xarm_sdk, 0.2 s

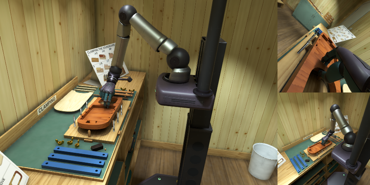R 428 4 71, 12 32 -94, -3 95 32, 16, tips 15 31 124, 23 61 126, 6 61 125, -10 43 56, -22 42 51. Base. Camera 125 1067 647, 11 -91 -41, -99 -14 5
arm.set_servo_cartesian([428.5, 3.6, 71.0, 161.1, 7.0, 179.5])
arm.set_gripper_position(139)
arm.move_thumb(14.9, 30.5, 124.2)
arm.move_index(22.5, 61.2, 125.5)
arm.move_middle(5.9, 61.3, 125.0)
arm.move_ring(-10.0, 42.7, 56.0)
arm.move_little(-21.8, 41.6, 50.8)
base.move(0.0, 0.0, 0.0)

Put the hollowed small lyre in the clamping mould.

arm.set_servo_cartesian([428.4, 4.4, 65.3, 162.8, 10.1, 179.7])
arm.set_gripper_position(4)
arm.move_thumb(16.7, 63.5, 110.3)
arm.move_index(20.3, 42.2, 117.6)
arm.move_middle(5.4, 43.7, 115.2)
arm.move_ring(-10.2, 43.0, 55.8)
arm.move_little(-21.5, 41.6, 50.7)
